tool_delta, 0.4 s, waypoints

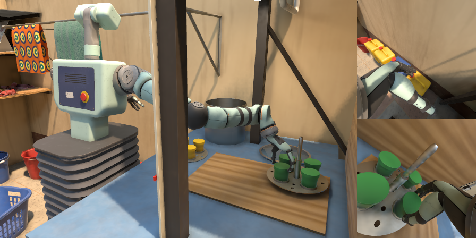R 379 443 861, 0 100 0, 57 0 -82, 59, tips 13 8 104, 19 80 107, 2 79 105. L -241 369 1505, 71 70 9, 45 -36 -82, 81, tips 13 10 103, 18 -89 104, 3 -90 105. Base. Camera 1298, -1 29 96, 100 2 0

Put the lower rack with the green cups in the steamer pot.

R512497458510520505522t500480498i499508498m501510500 L500500500t500500500 B500500500
